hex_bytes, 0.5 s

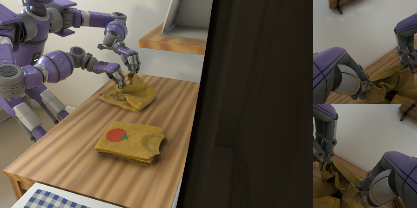R -140 485 1048, 50 86 3, 85 -49 -22, 0, tips 15 38 125, 22 50 126, 5 49 126, -13 47 121. L -100 470 1148, 29 86 -42, -69 49 53, 0, tips 17 -50 123, 23 -56 127, 5 -38 119, -13 -47 122. Base. Camera 592, 2 49 87, 100 -3 0

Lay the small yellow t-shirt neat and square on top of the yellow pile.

8246CB82E66F80F7C4FFF80080080080080080080080080080080080082398A84399A80B83AFFF800800800800800800800800800800800800800800800
